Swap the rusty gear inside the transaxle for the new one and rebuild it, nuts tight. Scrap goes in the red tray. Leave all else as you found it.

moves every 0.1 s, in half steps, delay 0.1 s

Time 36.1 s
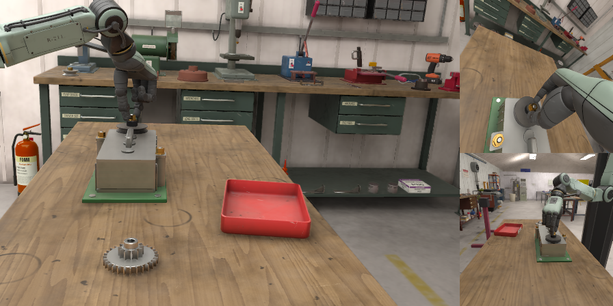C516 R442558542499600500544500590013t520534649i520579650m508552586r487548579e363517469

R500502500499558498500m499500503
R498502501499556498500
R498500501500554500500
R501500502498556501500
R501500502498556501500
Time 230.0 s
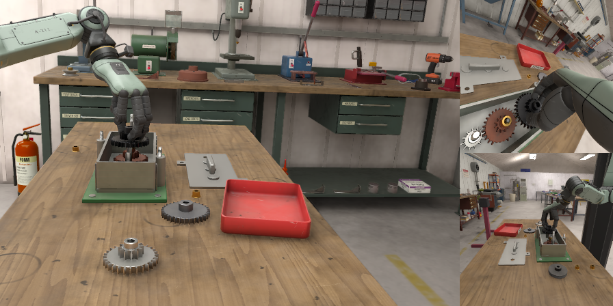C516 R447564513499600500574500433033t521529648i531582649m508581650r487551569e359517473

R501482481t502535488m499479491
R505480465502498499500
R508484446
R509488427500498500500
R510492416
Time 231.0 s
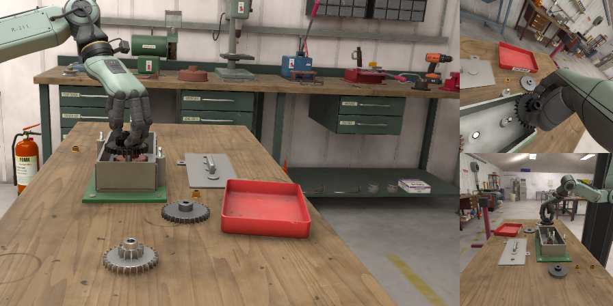C516 R452560482499600500576501435033t521530648i531582649m507581650r487551568e350520461

R511508412500498500500
R512522416
R510542431498498499500
R507562450498498499500
R504570470499498498500
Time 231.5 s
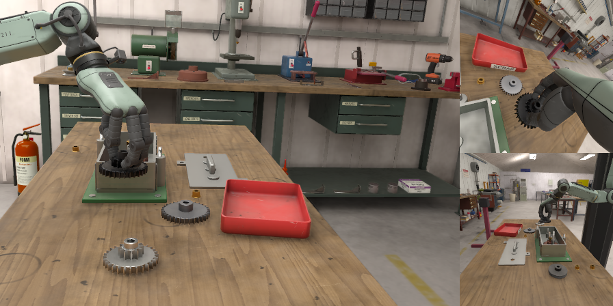C516 R456565459499600501577501436033t520530648i531582649m507581650r487551568e346520458

R501568487499498498500
R499556498
R498540501
R499526502
R498518501
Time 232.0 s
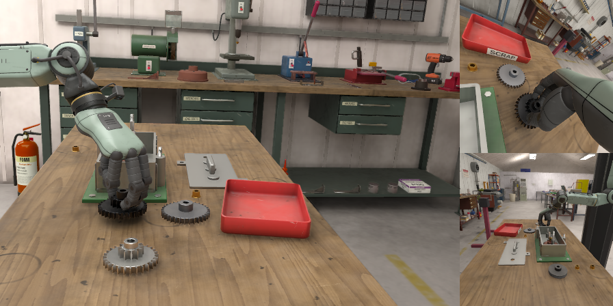C516 R456582454500600500578501437033t520530648i531582649m507581650r487551568e345520458

R500510500
R500502500t500535488i498487497
hold
hold
R500500500t500518496i499494499m501489496
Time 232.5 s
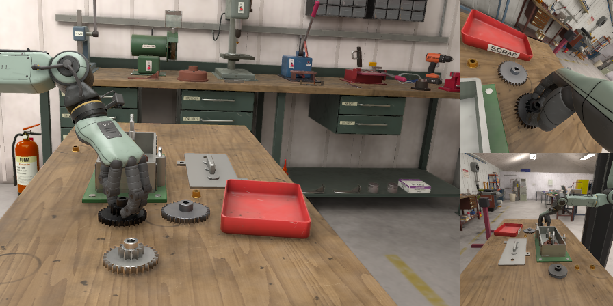C516 R456585454500600500578500437033t519530648i530582649m507581650r487551568e345520458

Rt501500500i500500499m500499500
Rt501500500i500501500m500501500
Rt501500500
Rt500500499i500501500m500501500
Ri500501500
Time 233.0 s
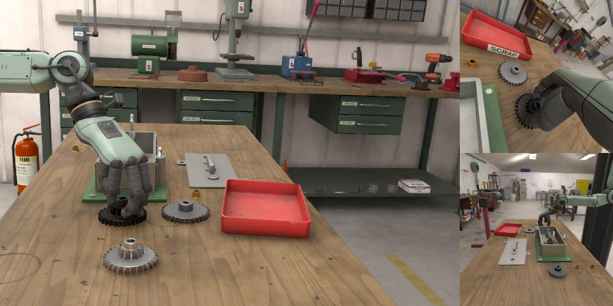C516 R456585454500600500578500437038t520527648i531584649m507583650r487551568e345520458

Rt500496500i500505500m500505500r500500501
Rt500492500i500511500m501511499r500498505
Rt500492500i500511500m501511499r500497508
Rt500496500i500505500m501505499r500498508
Rm501500500r500499506
Ri500497501r500500504
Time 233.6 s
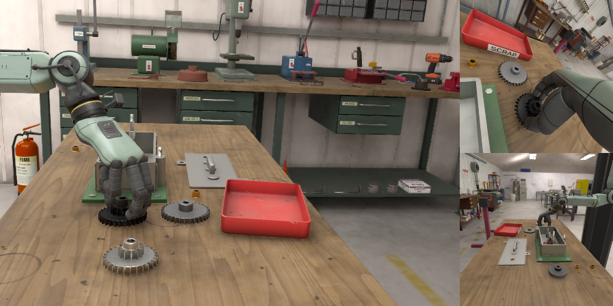C516 R456585454500600500578500437057t520519648i531595649m508594649r487549576e345520458

hold
R498498501t500501500
hold
R500496500
R500490500
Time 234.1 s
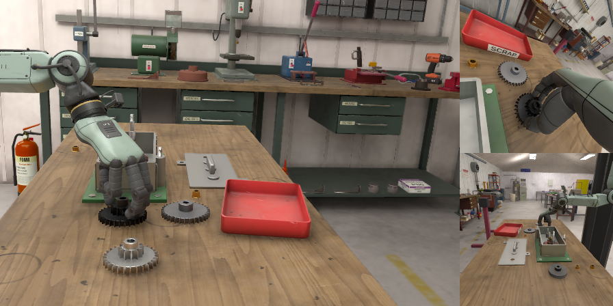C516 R456585454500600500578500437054t520520648i531592650m508593650r487549579e345520458

R500482500
R500468500
R501450502500498500500
R498438515500494500500
R493430537500490500500
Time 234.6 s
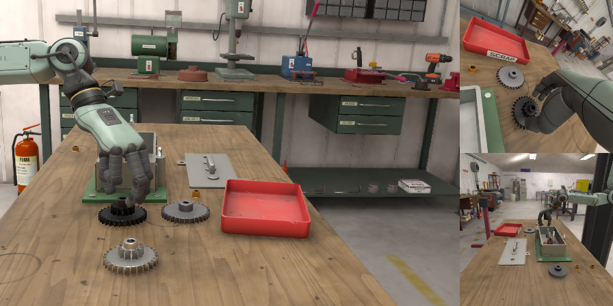C516 R456577455500600500578500438054t520520648i531592650m508593650r487549579e344520458

R490436563500488500500
R488452584501488502500
R487470599501488502500
R487484603500488500500
R485492606501488502500
